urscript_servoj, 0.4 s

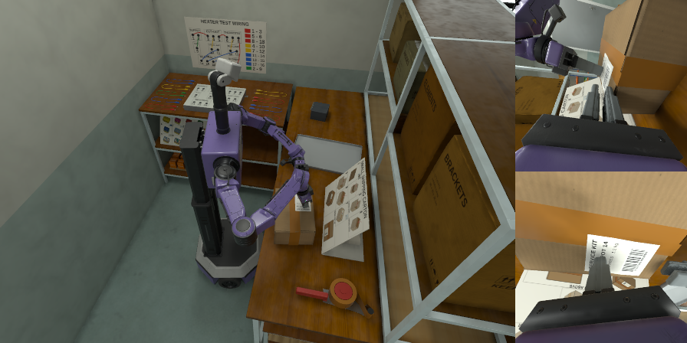R joints 84 77 102 128 -64 -102 66, 444 -267 130, 22 7 -97, -29 96 0, 0. L joints 47 29 113 106 -68 -31 47, 441 -140 138, 6 -99 -14, 1 14 -99, 12. Torso joints 788. Base. Camera 225 -1143 1276, -1 69 -72, 100 0 -1
servoj([1.4684, 1.3369, 1.7722, 2.2312, -1.1111, -1.7738, 1.1516]) # right
rq_move(255) # right
servoj([0.8288, 0.5031, 1.9792, 1.8507, -1.1798, -0.5327, 0.8189]) # left
rq_move(222) # left
set_torso([0.788])
set_base([0.000, 0.000, 0.0000])

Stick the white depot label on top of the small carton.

servoj([1.4809, 1.2345, 1.7571, 2.2302, -1.1234, -1.7959, 1.2613]) # right
rq_move(251) # right
servoj([0.8459, 0.6855, 2.0927, 1.9830, -1.0223, -0.6369, 0.8474]) # left
set_base([0.000, 0.000, -0.0001])
